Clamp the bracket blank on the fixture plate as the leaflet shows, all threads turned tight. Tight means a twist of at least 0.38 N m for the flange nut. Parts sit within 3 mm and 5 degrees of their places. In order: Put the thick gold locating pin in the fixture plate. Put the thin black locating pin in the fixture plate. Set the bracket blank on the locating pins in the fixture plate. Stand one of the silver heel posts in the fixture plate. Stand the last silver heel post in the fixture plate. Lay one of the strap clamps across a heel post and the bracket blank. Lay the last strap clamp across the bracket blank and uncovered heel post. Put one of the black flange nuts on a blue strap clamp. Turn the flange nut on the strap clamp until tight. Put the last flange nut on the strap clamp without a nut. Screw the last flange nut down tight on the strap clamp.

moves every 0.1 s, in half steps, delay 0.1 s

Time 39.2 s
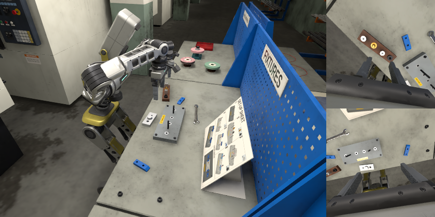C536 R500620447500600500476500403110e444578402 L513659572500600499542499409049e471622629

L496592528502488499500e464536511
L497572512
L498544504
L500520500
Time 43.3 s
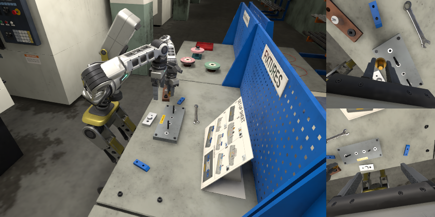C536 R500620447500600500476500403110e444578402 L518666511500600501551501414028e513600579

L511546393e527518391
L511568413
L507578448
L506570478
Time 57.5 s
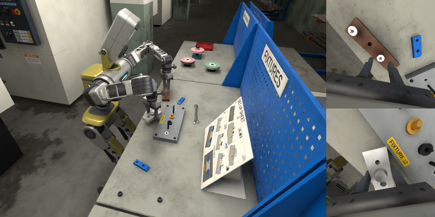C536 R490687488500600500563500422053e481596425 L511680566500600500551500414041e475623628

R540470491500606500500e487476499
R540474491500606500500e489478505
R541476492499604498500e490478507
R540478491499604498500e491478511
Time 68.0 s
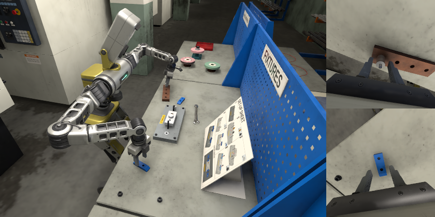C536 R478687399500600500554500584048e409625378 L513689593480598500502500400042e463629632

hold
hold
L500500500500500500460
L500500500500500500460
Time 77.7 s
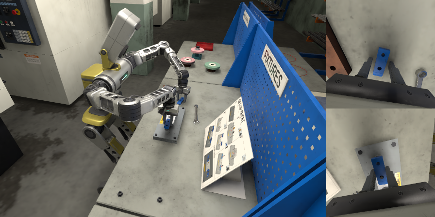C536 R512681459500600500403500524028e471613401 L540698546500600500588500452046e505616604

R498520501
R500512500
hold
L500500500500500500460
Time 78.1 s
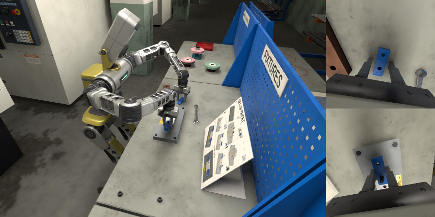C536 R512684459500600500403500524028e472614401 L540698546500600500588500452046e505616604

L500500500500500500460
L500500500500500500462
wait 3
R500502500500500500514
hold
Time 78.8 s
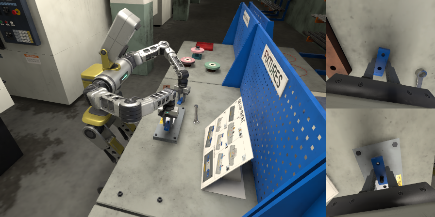C536 R512684459500600500403500524028e472614401 L540698546500600500588500452028e505616604

hold
hold
R494486492500498500500 L499484496
R487464475500494500500 L496454488500498500500
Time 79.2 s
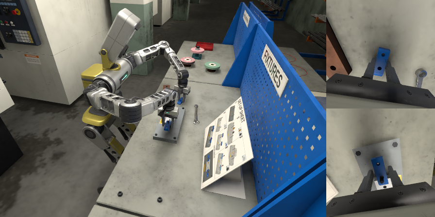C536 R512684459500600500403500524042e472614401 L540698546500600500588500452028e505616604

R470454445499486498500 L487426465499494498500
R452464409500478500500 L475410434500488500500e511454467
R438478387500472500500 L466412409500484500500e522448445
R434488378500470500500 L461424395500482500500e526450430
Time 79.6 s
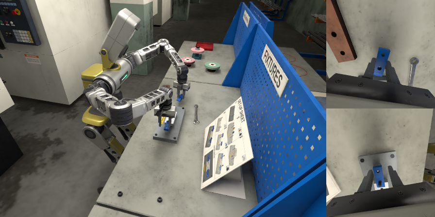C536 R506677448500600500401500514042e461612392 L537685539500600500590500456028e505610601

R433492380500470500497 L457440390500480500500e527456418
R433496380498470501500 L457450386500480500500e526460407
R435500379498470501500 L462472397500482500500e521472413
R435502379498470501500 L471504422500486500500e517490431
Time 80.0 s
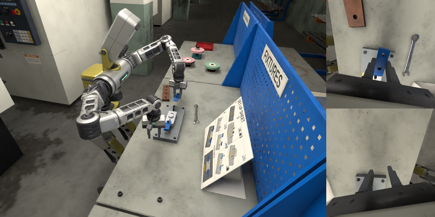C536 R492674423501600500400501492039e434617379 L528671516500600500595500469028e511600584

R435504379498470501500 L483522456
R434506378498470501500 L493520483497496500500
R434510378498470501500
R435512379498470501500 L501502502500500500500
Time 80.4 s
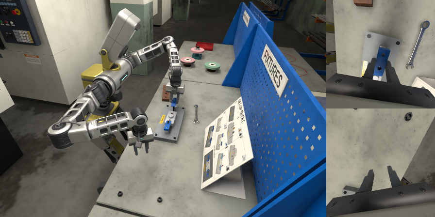C536 R476675394501600500405501468039e403628379 L524673504500600500597500476028e514600574

R436518378498470501497
R436524378498470501500e445526520
R445532397498474501500e462522515
R462542427498482501500
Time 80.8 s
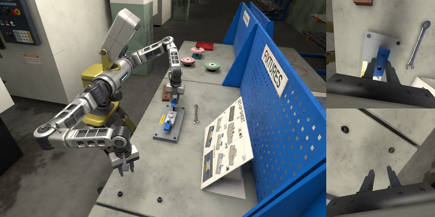C536 R462680369500600501415501448036e391633383 L524674504500600500597500476028e514600574

R478540456498490501500
R492526481
R498510494
R502504499
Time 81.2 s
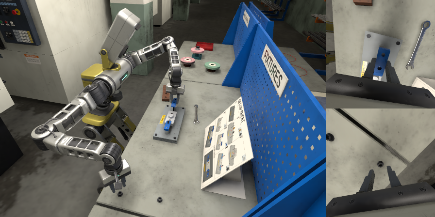C536 R458686361500600501418500442036e390633383 L524674504500600500597500476028e514600574

hold
hold
hold
R501522502 L498502497
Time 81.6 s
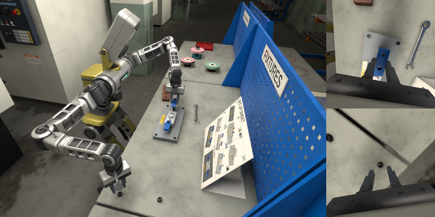C536 R459687361500600500418500443036e390633383 L524674505500600500597500476028e514600574

R501542502 L496506495
R500548500500502500500 L498512497
R500540500 L497518500
R500524500 L498522501
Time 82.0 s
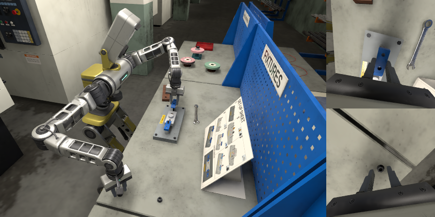C536 R459696361500600500418500443036e390632383 L523676504500600500597500476028e514601573

R500510500 L500522500
L500520500
R500502500 L500520500
L500522500
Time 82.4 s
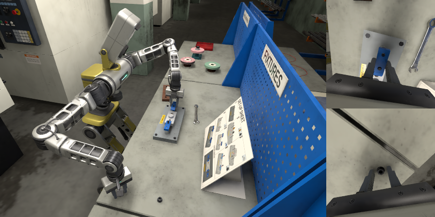C536 R459697361500600500418500443036e391632383 L523680504500600500597500476028e515603572

L500520500
L500512500
hold
hold
R501500502500500500464
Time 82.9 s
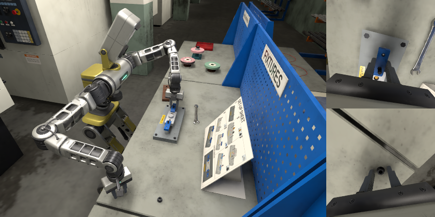C536 R459697361500600500418500443036e391632383 L523684504500600500597500476028e516605572

hold
hold
hold
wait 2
L500502500500500500514
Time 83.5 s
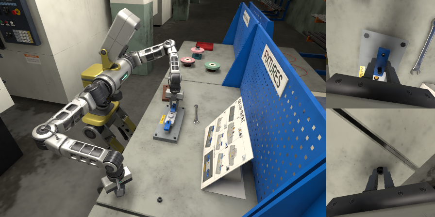C536 R459697361500600500418500443016e391632383 L523684504500600500597500476028e516605572

hold
L500502500
hold
R504486505500496500500 L497484507
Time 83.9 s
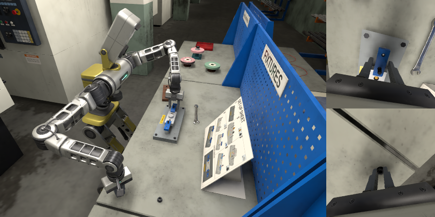C536 R459697361500600500418500443016e391632383 L523684504500600500597500476042e516605572

R509462516500492500500 L495454521
R522446541500480500500 L489436553
R538444573500466500500e517500493 L478444592e458472599
R550448597500454500500 L472458622e443486623
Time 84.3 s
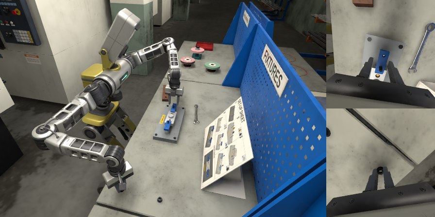C536 R462689367500600500424500435016e392632382 L521675512500600500597500476042e511600584

R556454605500450500500 L469470631e432508631
R559462608500450500500 L468478634e419526630
R560466610502450499500 L468482634
R558468611502448499500 L471482630
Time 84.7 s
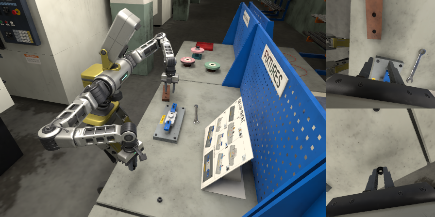C536 R474680390500600499452499412016e405627378 L515668539500600499597499476042e494605612

R558472611500448500500 L472484622
R560474610501448502500 L477488601
R560474610503448500500e611452511 L482492575
R560478610502446499500e611452521 L490496544
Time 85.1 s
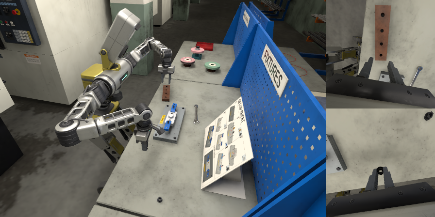C536 R485674411500600499485499401016e421620377 L510665561501600499597499476042e478617626

R560480610502446499500e615458533 L497498520
R561484611500448500500e615462543
R561484611502448499500
R558488611502448499500
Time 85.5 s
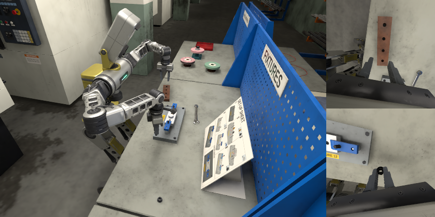C536 R500670437500600500528500404016e452609388 L509665567500600500597500476042e473621629

R560494610502448499500
R551506594500454500500
R536520567500468500500e558500552
R521524539500482497500
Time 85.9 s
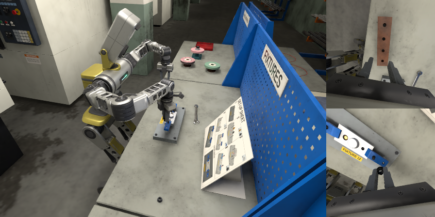C536 R510669457499600500558500418016e468608399 L509665567500600500597500476042e473621628

R511518515
R503510500
hold
hold
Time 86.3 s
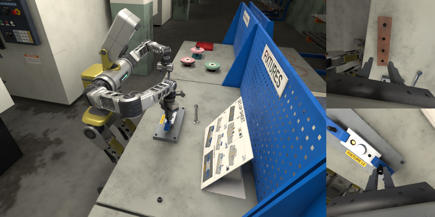C536 R513673462500600500564500423016e472609403 L509665567500600500597500476042e473621628

hold
R500510500
R501518502
R500522503
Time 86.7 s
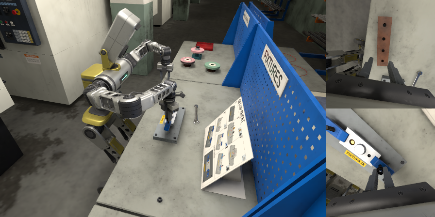C536 R513674462500600500564500423016e472610403 L509665567500600500597500476042e473621628

R501518502
R499518498
R500516500
R499510498
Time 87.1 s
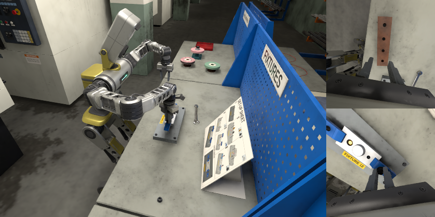C536 R513679462501600500564500423016e473612403 L509665567500600500597500476042e473621629

hold
hold
R499502498501546502500
R499502498501594502500
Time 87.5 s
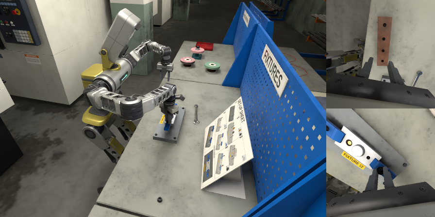C536 R513679462501600500561500421016e473612403 L509665567500600500597500476042e473621629

R499502498500616500500e501488504
R499502498498618501500
R499502498500618500500
R499502498500618500500e498486504
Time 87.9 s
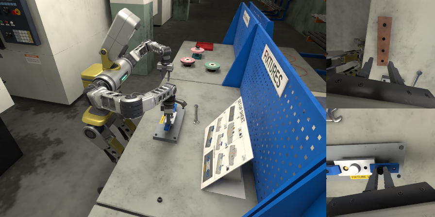C536 R513679462500600500484500401016e473610403 L509665567500600500597500476042e473621629

R499502498501618502500
R499502498501618502500
R499502498501618502500e499484506
R499502498498618501500
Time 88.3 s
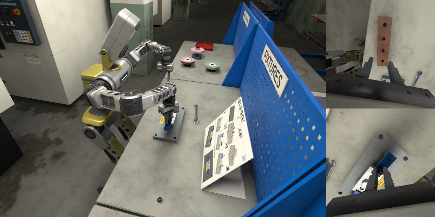C536 R513679463501600500415501448016e473608404 L509665567500600500597500476042e473621629

R499502498498618501500
R499500498501618502500 L500500500
R499500498501618502500e497482507
R499500498500618500500
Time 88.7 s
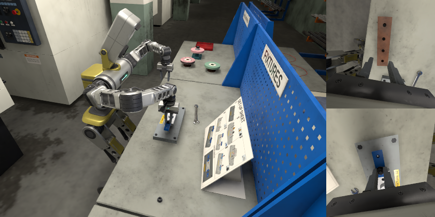C536 R513679463500600501405500530016e473605405 L509665567500600500597500476042e473621628

R499500498498616501500
R498500497500616503500
R499500498500618500500e499480508
R499500498500618500500
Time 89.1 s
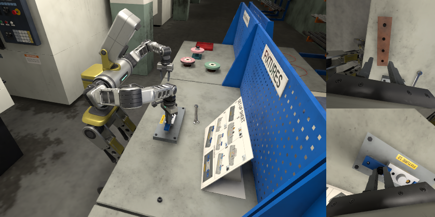C536 R513679462500600500460500592016e472601407 L509665567500600500597500476042e473621629

R499500498500616500500
R499500498501616502500e498476514
R499500498501616502500
R499500498500618500500
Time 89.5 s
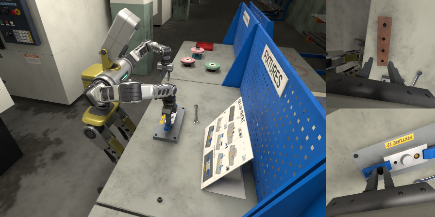C536 R513679462500600501543499590016e472597409 L509665567500600500597500476042e473621629

R499500498498618501500
R499500498501616502500
R499500498500616500500e495472521
R499500498498610501500
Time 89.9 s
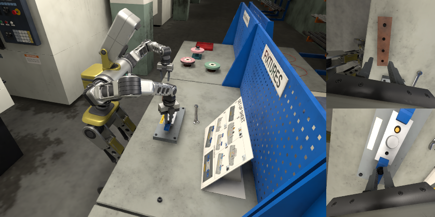C536 R513679462500600501596499526016e471592412 L509665567500600500597500476042e473621629

R499500498498578501500
R499500498500542500510
R499500498500518500500
hold
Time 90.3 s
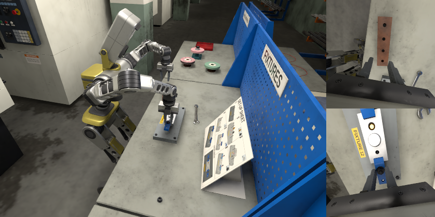C536 R513679462500600500597500477026e471588415 L509665567500600500597500476042e473621628

hold
R500500500500490500500
R500498500500450500500
R500496500500406500500
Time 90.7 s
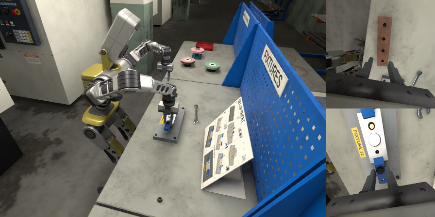C536 R513679462500600500600500491026e471589415 L509665567500600500597500476042e473621628

R501496502500384500500
R501500502500380500500
R500500500500380500500e504524485
R500500500500380500500
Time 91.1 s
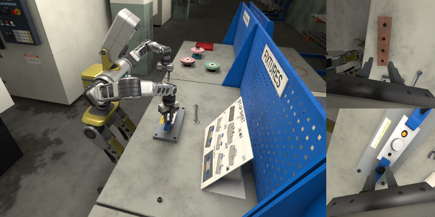C536 R513679462500600500579500562026e471594411 L509665567500600500597500476042e473621629

R500500500500380500500
R500502500500380500500e502518489
R500500500500380500500
R500500500500380500500
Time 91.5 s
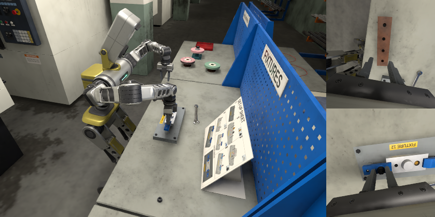C536 R513679462500600500492500600026e472599408 L509665567500600500597500476042e473621629

R500500500502380499500
R500500500500380500500e501516492
R500500500500380500500
R500500500500380500500
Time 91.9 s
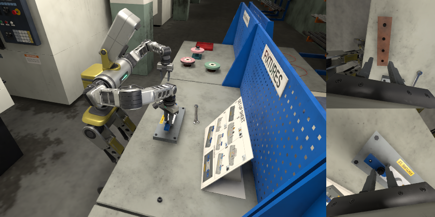C536 R513679462500600500425500566026e472602406 L509665567500600500597500476042e473621629

R500500500500380500500e500514493
R500500500500378500500
R500500500500378500500
R500500500500380500500e499510496
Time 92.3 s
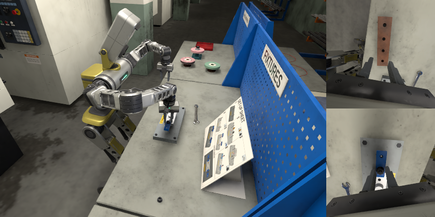C536 R513679462500600500404500472026e473607404 L509665567500600500597500476042e473621629

R500500500500380500500
R501500502500380500500
R500500500500380500500
R499500498500380500500e500510497
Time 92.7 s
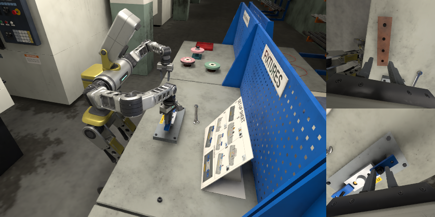C536 R513679462500600500450500413026e473609404 L509665567500600500597500476042e473621629

R500500500500380500500
R500500500500386500500
R500502500500420500500
R500502500500456500474
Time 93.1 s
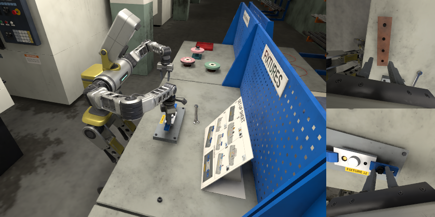C536 R513679462500600500535500406026e473612403 L509665567500600500597500476042e473621628

hold
R500498500500496500500
hold
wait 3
R500500500500550500500e501488504
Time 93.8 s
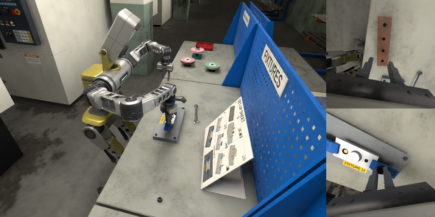C536 R513679462500600500542500409016e473612403 L509665567500600500597500476042e473621629

R500500500500598500500
R502500499500618500500
R502500499500620500500
R500500497500620500500e499484506
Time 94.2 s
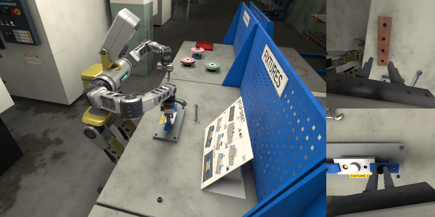C536 R513679462500600500487500401016e473611403 L509665567500600500597500476042e473621629

R500500497500620500500
R500500497500622500500
R500500497500622500500
R500500497498620501500e499482506
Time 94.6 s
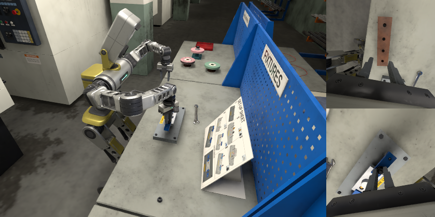C536 R513679463500600500415501447016e473608404 L509665567500600500597500476042e473621629

R499500496498620501500
R499500496500622500500
R499500496500622500500e497480507
R498500497498620501500
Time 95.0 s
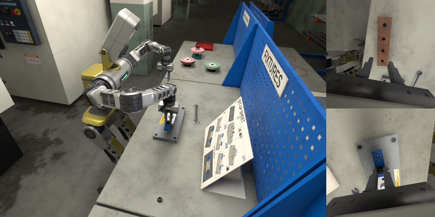C536 R513679463501600501409500542016e473604406 L509665567500600500597500476042e473621629

R498500497500620503500
R498500497501622502500
R496500498498622501500e497478510
R496500498498620501500
